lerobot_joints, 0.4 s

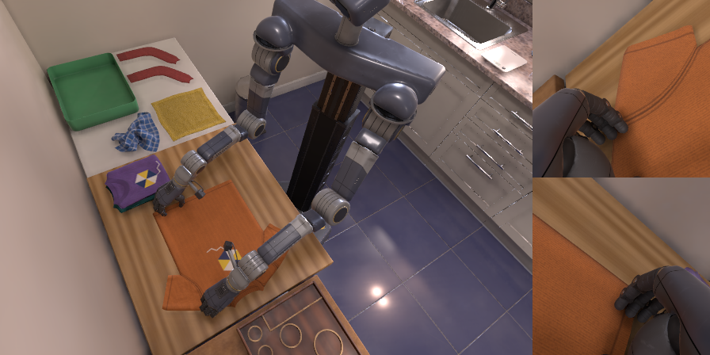R joints 8 16 -7 78 -11 -59 21, 553 -253 816, 0 0 -100, 94 -33 0, 50, tips 15 14 124, 21 79 125, 4 79 125, -12 80 122, -27 82 109. L joints 1 48 -26 33 26 -42 -11, 684 100 816, 1 0 -100, -94 34 -1, 50, tips 15 -14 124, 21 -79 126, 4 -79 125, -12 -80 122, -27 -82 109. Torso joints 657. Base. Camera 846 295 1945, -48 -27 -84, -62 78 10
{"right_j1.pos": 8.1, "right_j2.pos": 15.8, "right_j3.pos": -6.7, "right_j4.pos": 78.1, "right_j5.pos": -10.8, "right_j6.pos": -58.5, "right_j7.pos": 20.9, "right_grip.pos": 52, "right_thumb_x.pos": 15.0, "right_thumb_y.pos": 13.7, "right_thumb_z.pos": 124.4, "right_index_x.pos": 21.2, "right_index_y.pos": 78.9, "right_index_z.pos": 125.4, "right_middle_x.pos": 4.0, "right_middle_y.pos": 79.0, "right_middle_z.pos": 125.2, "right_ring_x.pos": -12.4, "right_ring_y.pos": 79.9, "right_ring_z.pos": 121.7, "right_little_x.pos": -27.3, "right_little_y.pos": 81.9, "right_little_z.pos": 109.2, "left_j1.pos": 1.4, "left_j2.pos": 48.2, "left_j3.pos": -26.1, "left_j4.pos": 32.8, "left_j5.pos": 25.9, "left_j6.pos": -41.6, "left_j7.pos": -10.6, "left_grip.pos": 52, "left_thumb_x.pos": 14.9, "left_thumb_y.pos": -14.2, "left_thumb_z.pos": 124.3, "left_index_x.pos": 20.8, "left_index_y.pos": -78.6, "left_index_z.pos": 125.8, "left_middle_x.pos": 4.1, "left_middle_y.pos": -79.2, "left_middle_z.pos": 125.1, "left_ring_x.pos": -12.4, "left_ring_y.pos": -80.4, "left_ring_z.pos": 121.6, "left_little_x.pos": -27.3, "left_little_y.pos": -81.9, "left_little_z.pos": 109.2, "t1.pos": 656.6, "forward.pos": 0.0, "left.pos": 0.0, "turn_left.pos": 0.0}

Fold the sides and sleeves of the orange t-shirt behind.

{"right_j1.pos": 8.2, "right_j2.pos": 15.8, "right_j3.pos": -6.6, "right_j4.pos": 78.0, "right_j5.pos": -10.7, "right_j6.pos": -58.8, "right_j7.pos": 20.8, "right_grip.pos": 42, "right_thumb_x.pos": 14.9, "right_thumb_y.pos": 19.2, "right_thumb_z.pos": 124.4, "right_index_x.pos": 21.0, "right_index_y.pos": 74.5, "right_index_z.pos": 125.3, "right_middle_x.pos": 4.0, "right_middle_y.pos": 73.9, "right_middle_z.pos": 125.2, "right_ring_x.pos": -12.4, "right_ring_y.pos": 74.9, "right_ring_z.pos": 121.7, "right_little_x.pos": -27.3, "right_little_y.pos": 76.9, "right_little_z.pos": 109.2, "left_j1.pos": 1.4, "left_j2.pos": 48.1, "left_j3.pos": -26.1, "left_j4.pos": 32.8, "left_j5.pos": 25.7, "left_j6.pos": -41.9, "left_j7.pos": -10.4, "left_grip.pos": 42, "left_thumb_x.pos": 15.2, "left_thumb_y.pos": -19.2, "left_thumb_z.pos": 124.3, "left_index_x.pos": 21.4, "left_index_y.pos": -73.8, "left_index_z.pos": 125.6, "left_middle_x.pos": 4.2, "left_middle_y.pos": -74.3, "left_middle_z.pos": 125.1, "left_ring_x.pos": -12.4, "left_ring_y.pos": -75.4, "left_ring_z.pos": 121.6, "left_little_x.pos": -27.3, "left_little_y.pos": -76.9, "left_little_z.pos": 109.2, "t1.pos": 655.9, "forward.pos": 0.1, "left.pos": 0.0, "turn_left.pos": 0.0}
